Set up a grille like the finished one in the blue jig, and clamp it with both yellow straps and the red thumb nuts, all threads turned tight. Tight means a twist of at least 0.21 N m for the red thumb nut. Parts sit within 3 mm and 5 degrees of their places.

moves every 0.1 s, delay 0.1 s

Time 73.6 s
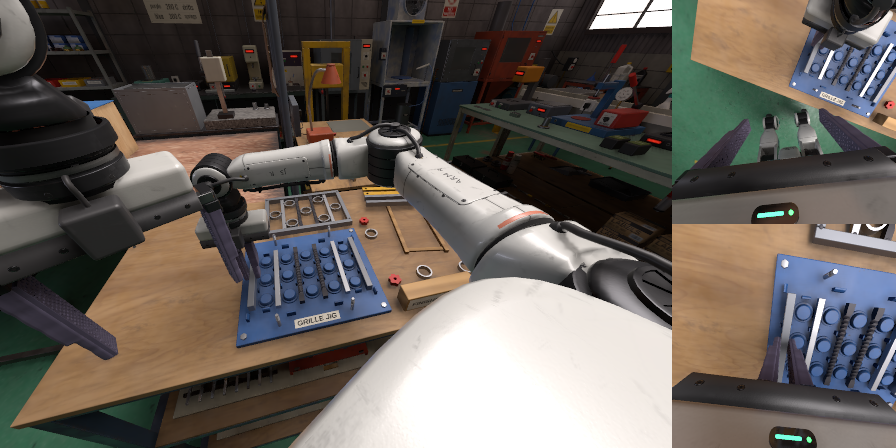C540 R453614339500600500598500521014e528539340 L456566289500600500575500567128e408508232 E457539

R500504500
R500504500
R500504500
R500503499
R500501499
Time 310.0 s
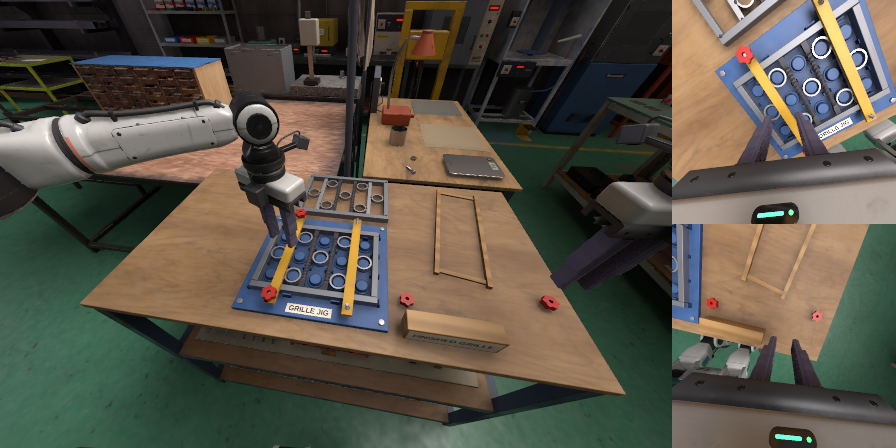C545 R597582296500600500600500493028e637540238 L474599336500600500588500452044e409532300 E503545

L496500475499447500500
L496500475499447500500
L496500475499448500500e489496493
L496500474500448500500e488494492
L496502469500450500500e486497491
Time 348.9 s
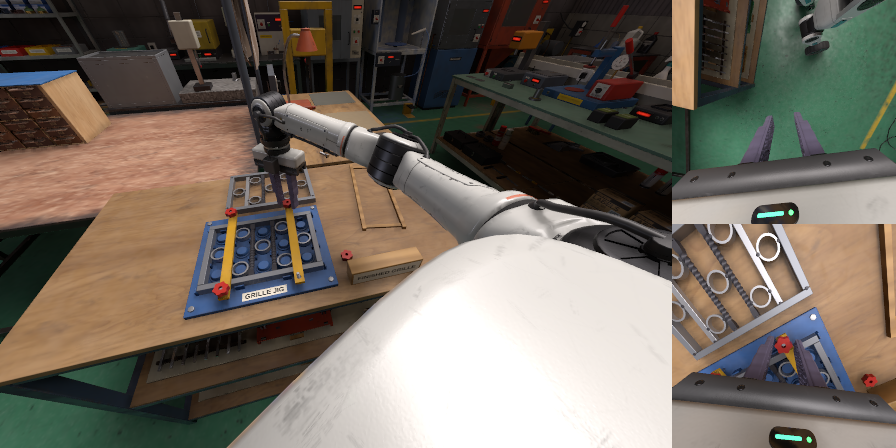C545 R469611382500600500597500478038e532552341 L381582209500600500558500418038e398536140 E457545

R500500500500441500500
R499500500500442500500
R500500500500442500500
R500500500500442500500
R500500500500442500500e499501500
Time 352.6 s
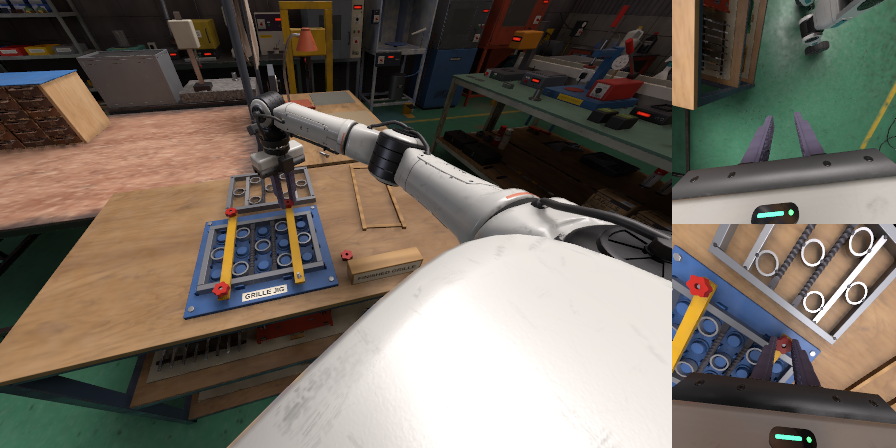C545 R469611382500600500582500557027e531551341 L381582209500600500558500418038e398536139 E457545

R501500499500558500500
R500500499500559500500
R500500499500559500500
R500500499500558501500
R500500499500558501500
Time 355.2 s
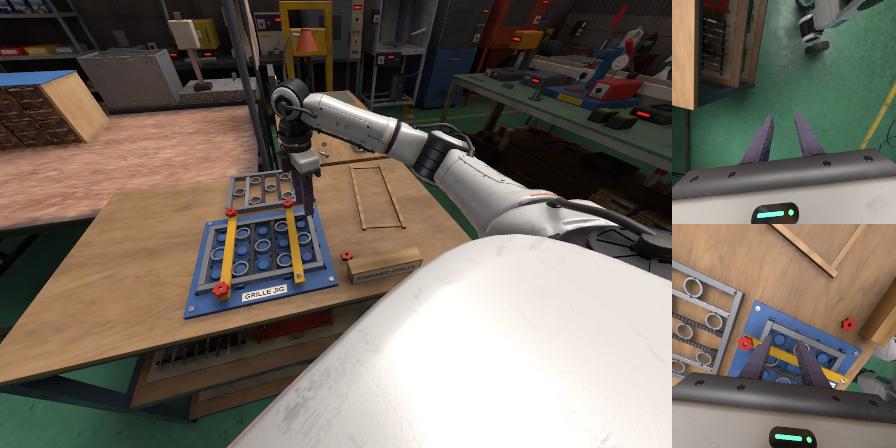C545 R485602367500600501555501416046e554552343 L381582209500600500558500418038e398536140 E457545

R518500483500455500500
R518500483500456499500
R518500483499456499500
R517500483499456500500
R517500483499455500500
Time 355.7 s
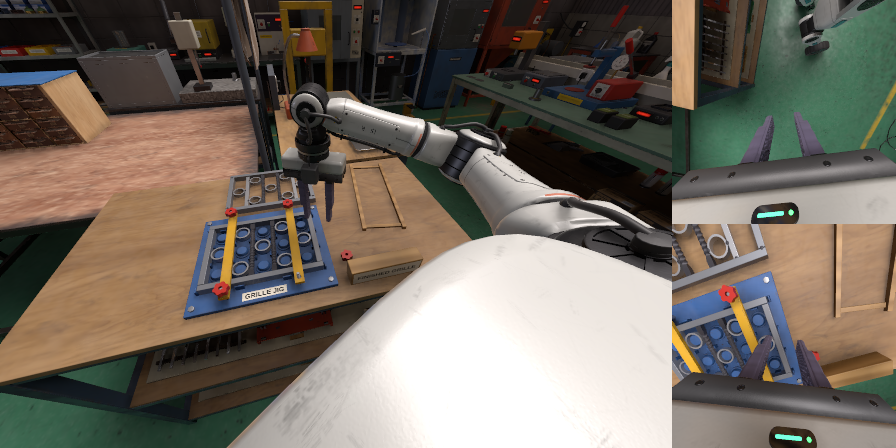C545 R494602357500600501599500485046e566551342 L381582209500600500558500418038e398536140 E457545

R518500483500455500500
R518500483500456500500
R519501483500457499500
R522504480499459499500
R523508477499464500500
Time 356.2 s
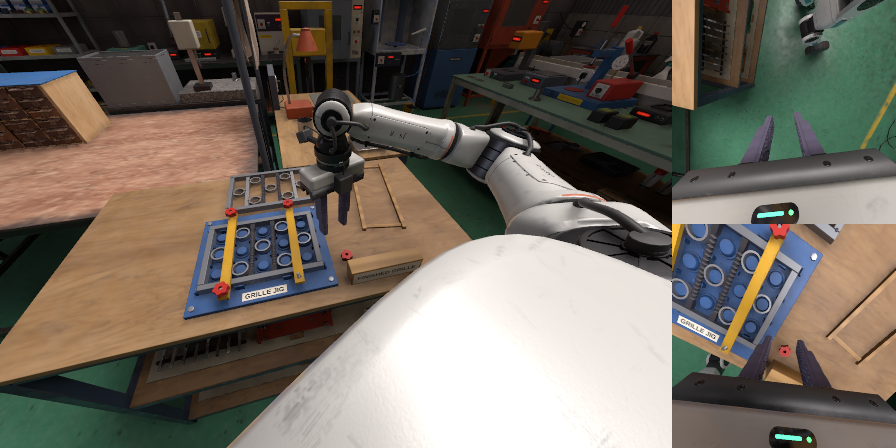C545 R504602348500600501577500563046e577550339 L381582209500600500558500418038e398536140 E457545

R517512483500478500500
R510514491
R503511497499499500500
R501506499
hold
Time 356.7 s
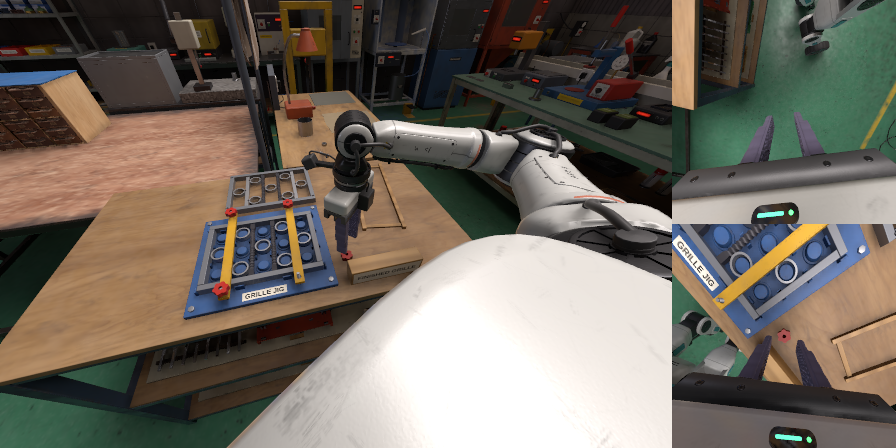C545 R511607340500600500551500586046e586549335 L381582209500600500558500418038e398536140 E457545

hold
hold
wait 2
R500502501500502500500
R499505501500505500500
R499506500500510500500
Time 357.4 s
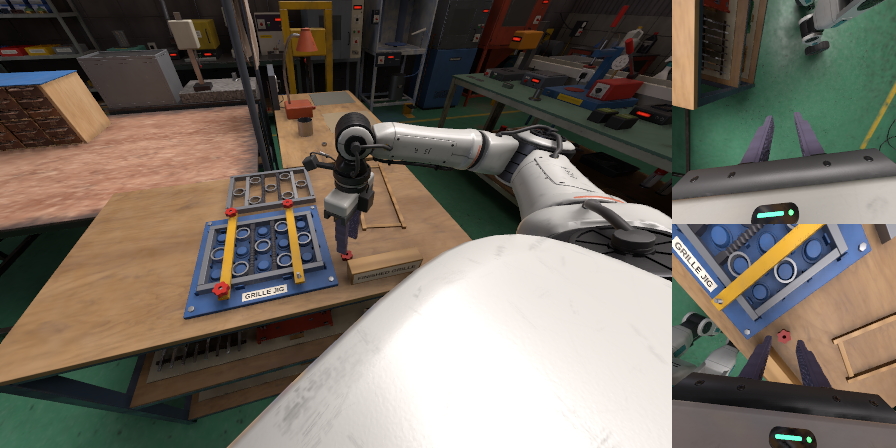C545 R511609340500600500554500584046e586549335 L381582209500600500558500418038e398536140 E457545

R499506500500515500500
R500507500500521500500
R500508501500526500500
R500509501500529500500
R500510500500529500500
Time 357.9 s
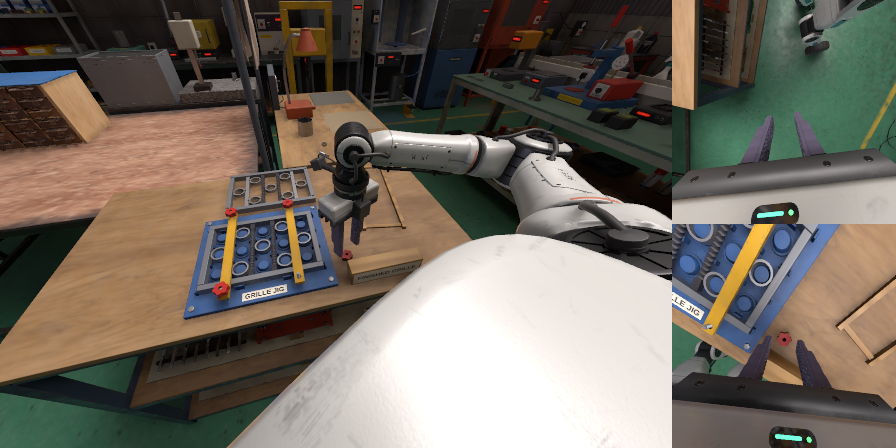C545 R511612341500600500580500560046e586550334 L381582209500600500558500418038e398536140 E457545

R500511500500527500500
R500511500500522500500e499500500
R500513500500513500500
R500513500
R500510500
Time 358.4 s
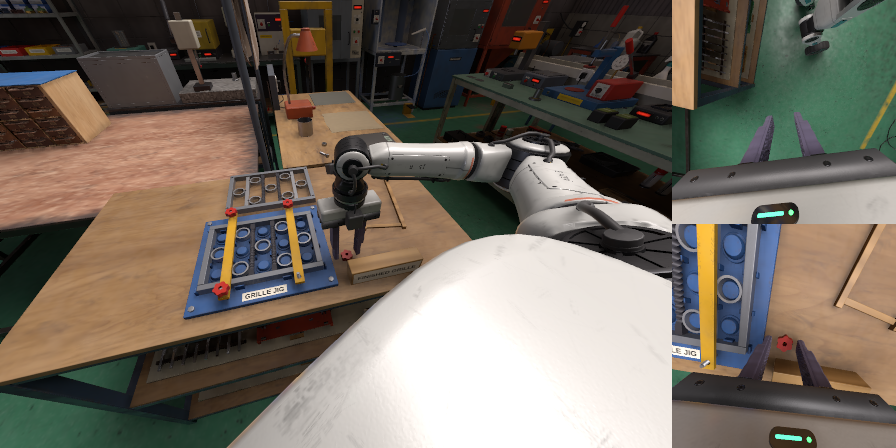C545 R511619341500600500597500526046e586551334 L381582209500600500558500418038e398536140 E457545

R500505500
hold
R500500500500500500460
R500500500500500500460
R500500500500500500460
hold
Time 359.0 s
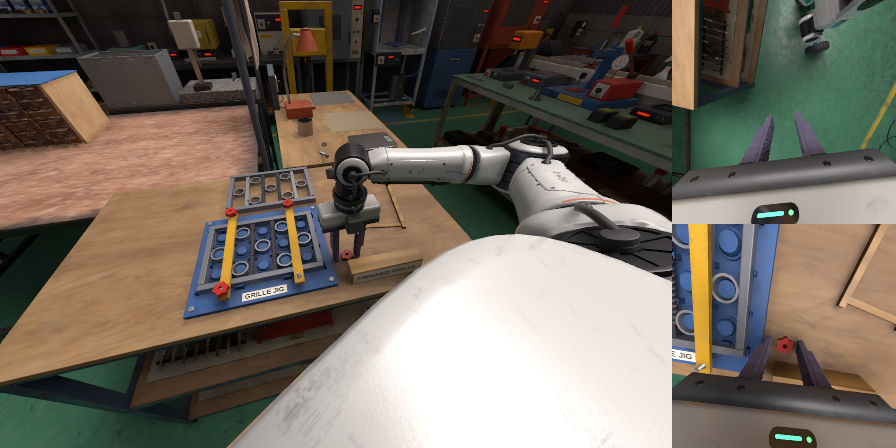C545 R511621340500600500597501526046e586552334 L381582209500600500558500418038e398536140 E457545

R500499500500500500471
hold
hold
R500500500
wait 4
R500495500
R500489500
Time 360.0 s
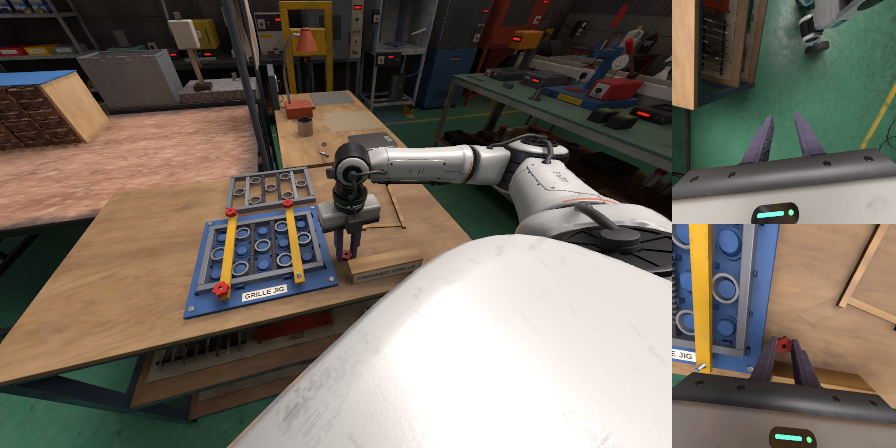C545 R511621340500600500597500526027e586552334 L381582209500600500558500418038e398536140 E457545

R500479500500496500500
R499473499500490500500
R498474498500476499500
R496479497500462499500
R494484497500455500500
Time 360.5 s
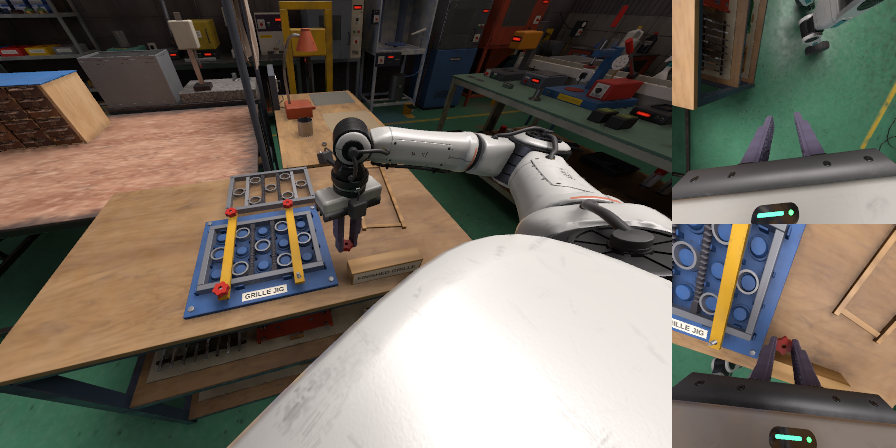C545 R511609340500600500587500550027e585550335 L381582209500600500558500418038e398536140 E457545

R494488496500453500500
R493490495500453500500
R492492494500453500500
R491494494500453500500
R491495493500453500500e490498504
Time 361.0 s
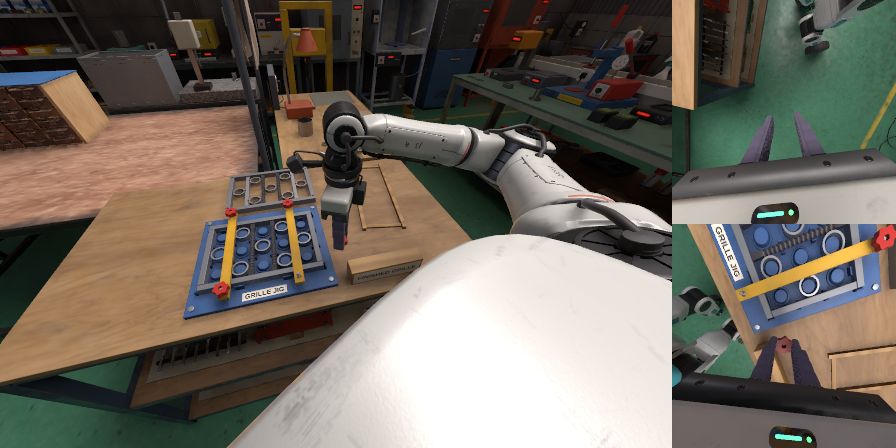C545 R507603337500600500517500599027e581550337 L381582209500600500558500418038e398536140 E457545

R490496493499453500500e489499504
R490497493499453500500e489500504
R490499492500453500500
R490499492500452500500
R490499493500452500500
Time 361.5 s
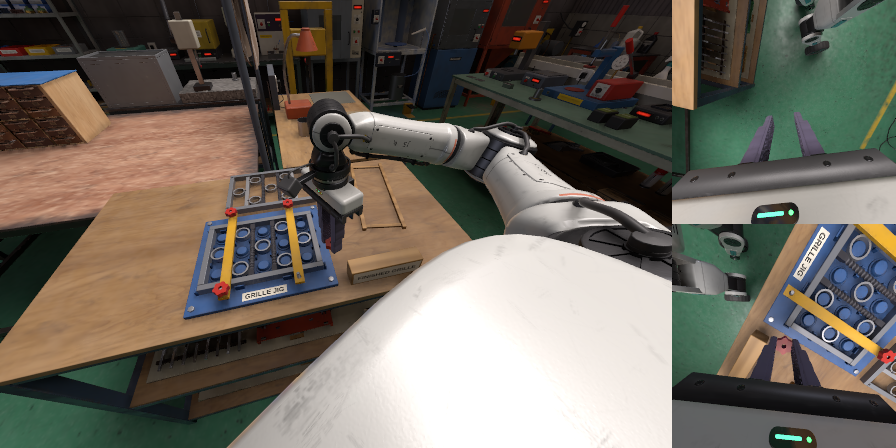C545 R501601334500600500434500575027e575550339 L381582209500600500558500418038e398536139 E457545

R490500493500453500500
R489501492500453500500
R489500492500453500500
R490500493500453500500
R490500493500453500500
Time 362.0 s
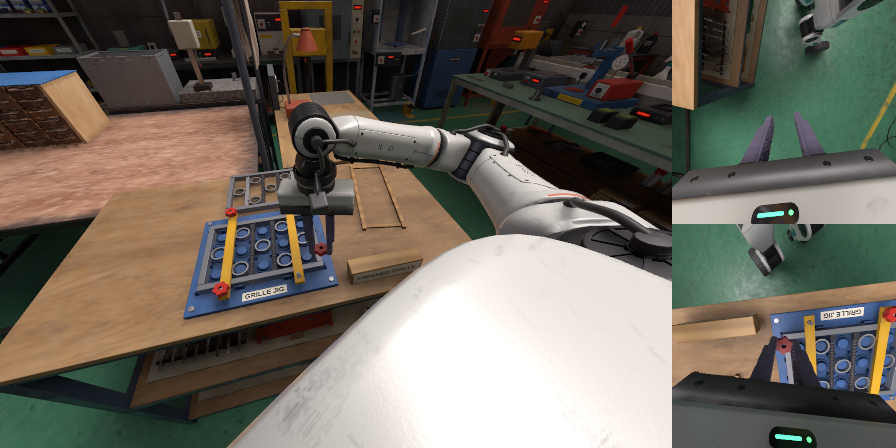C545 R495601330500600500400500496027e568551341 L381582209500600500558500418038e398536140 E457545

R490500493500452500500
R489500492500452500500
R489500492500453500500e487498502
R489500492500453500500e488497502
R488501491500454500500e489492503
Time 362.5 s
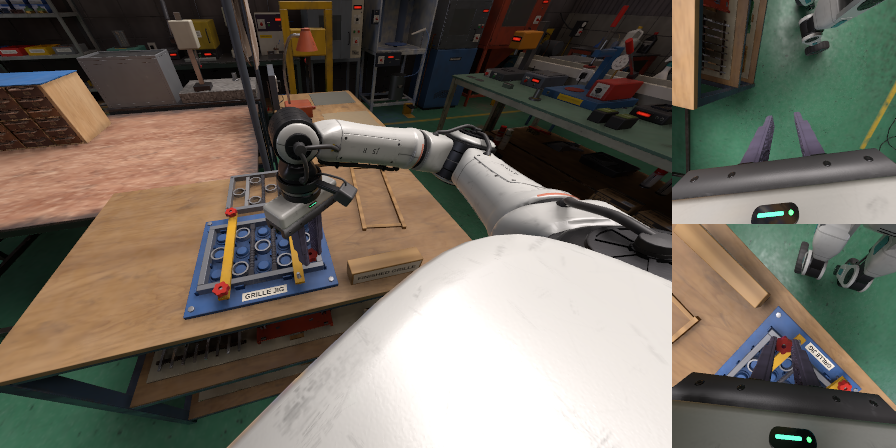C545 R490602326500600500441500420027e561552342 L381582209500600500558500418038e398536140 E457545

R486504490500457500500e487492503
R486508490500469501500
R489511492500483501500
R494509495500493500500
R498505499
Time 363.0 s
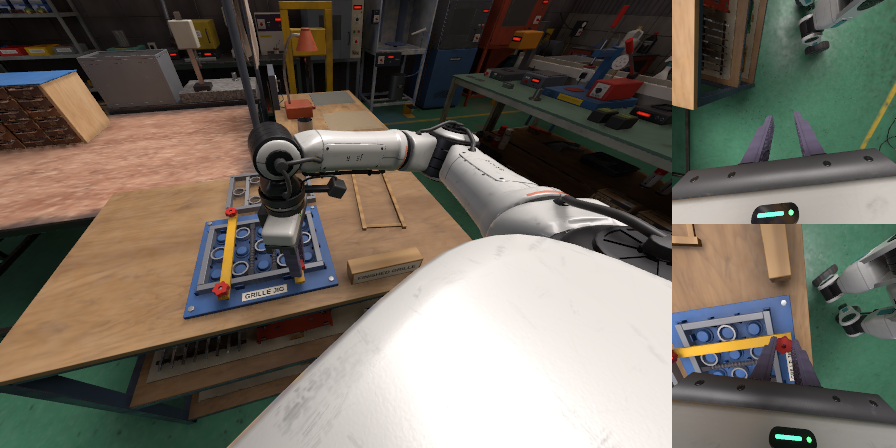C545 R483605321500600500494500400027e554550343 L381582209500600500558500418038e398536140 E457545

hold
hold
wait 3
R500501499500499500500
R500502499500497500500
R500503500500494500500
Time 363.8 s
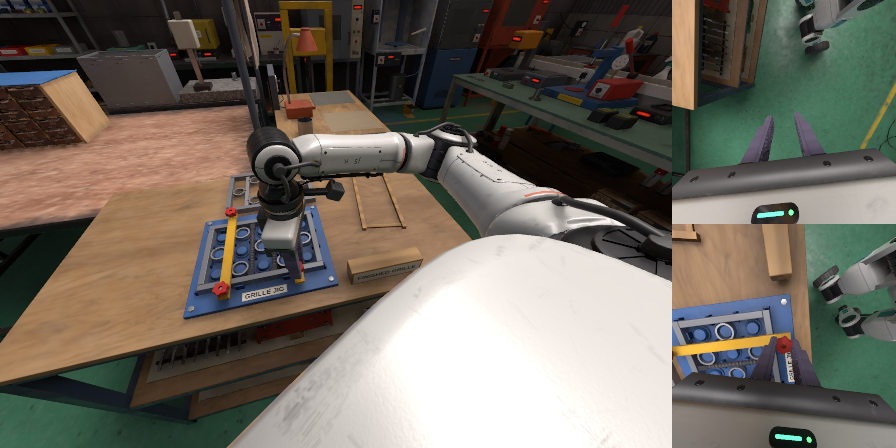C545 R483606321500600500496500400027e553551343 L381582209500600500558500418038e398536140 E457545

R500504500500490500500
R501505500500488500500
R501505500500489500500
R500505500500492500500
R500505500
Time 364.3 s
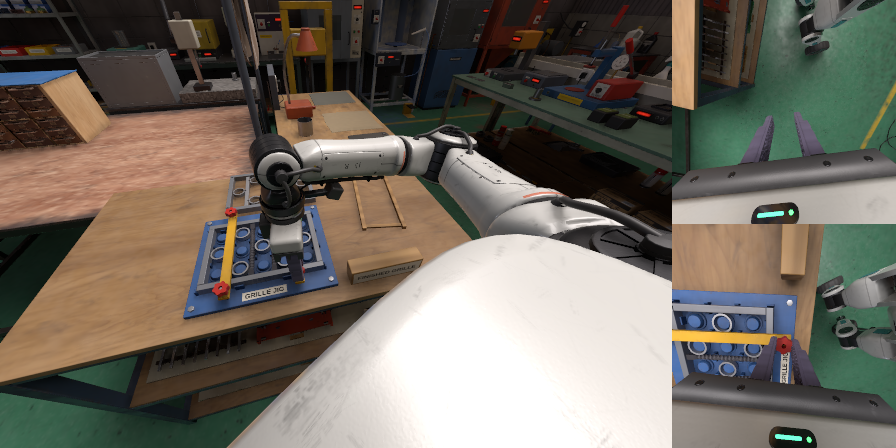C545 R483608321500600500513500401027e554552343 L381582209500600500558500418038e398536140 E457545

R500504500
hold
hold
R500500500500523500500
R500500499500546500500
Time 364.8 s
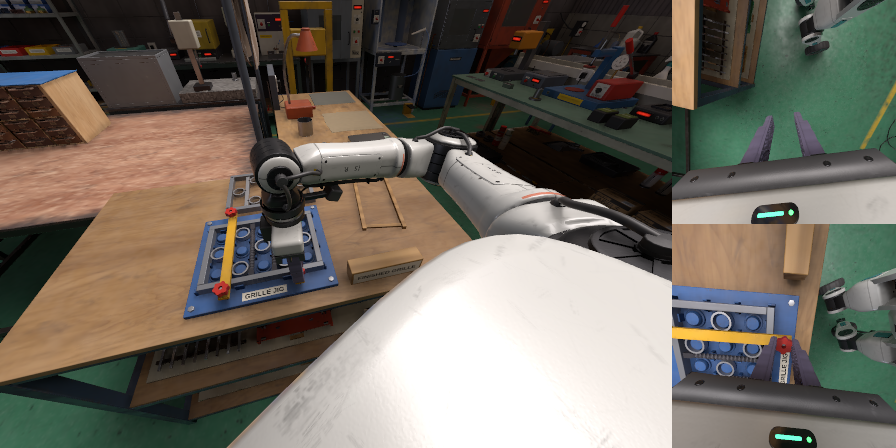C545 R483610321500600500511500401027e554552343 L381582209500600500558500418038e398536140 E457545

R500500499500555500500
R500500499500556500500
R500500499500556501500
R500500500500556501500
R500500500500556500500
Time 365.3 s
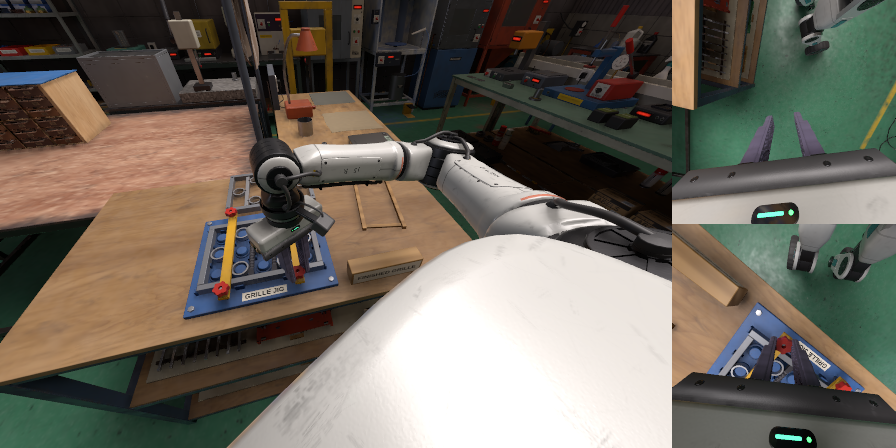C545 R483610321500600500421500439027e554554342 L381582209500600500558500418038e398536140 E457545

R500500500500556500500
R500500500500556500500
R500500500500556500500
R500500500500556500500
R500500500500556500500
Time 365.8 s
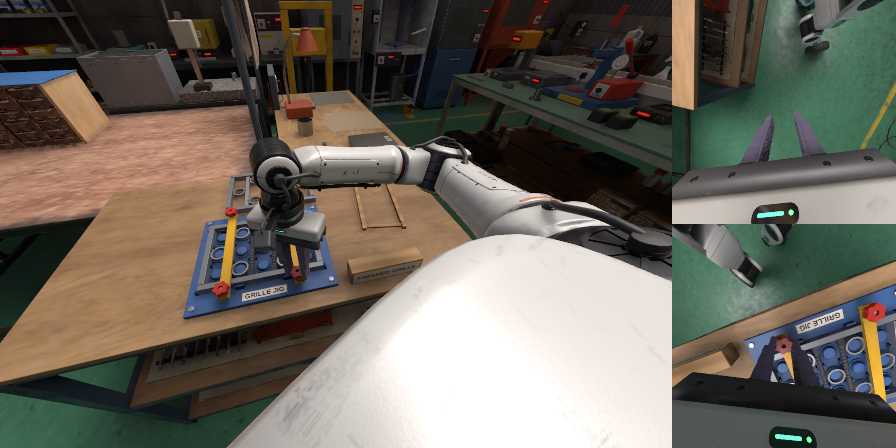C545 R483610321500600500412500548027e553557342 L381582209500600500558500418038e398536140 E457545

R500500500500556500500
R500500500500556500500e502501500
R500500500500556500500e501494501
R500500500500556500500e502492502
R500500500500556500500
